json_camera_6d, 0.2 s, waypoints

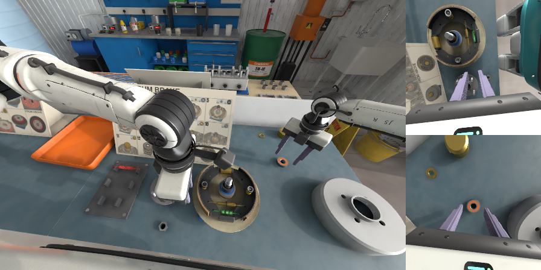R 356 90 574, 0 68 73, 69 53 -49, 64. L -45 154 369, 1 68 73, -10 73 -67, 30. Base. Head 6 47. Camera 537, 0 -68 -73
{"right": {"position": [0.356, 0.090, 0.574], "rotation": [0.720, -0.507, 0.474, 0.694, 0.527, -0.491], "gripper": 0.064}, "left": {"position": [-0.045, 0.154, 0.369], "rotation": [0.995, 0.070, -0.077, -0.104, 0.732, -0.674], "gripper": 0.030}, "base": [0.000, 0.000, 0.000], "head": [0.109, 0.820]}

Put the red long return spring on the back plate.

{"right": {"position": [0.356, 0.090, 0.574], "rotation": [0.720, -0.507, 0.474, 0.694, 0.526, -0.491], "gripper": 0.064}, "left": {"position": [-0.097, 0.148, 0.381], "rotation": [0.995, 0.077, -0.070, -0.104, 0.728, -0.678], "gripper": 0.030}, "base": [0.000, 0.000, 0.000], "head": [0.109, 0.819]}
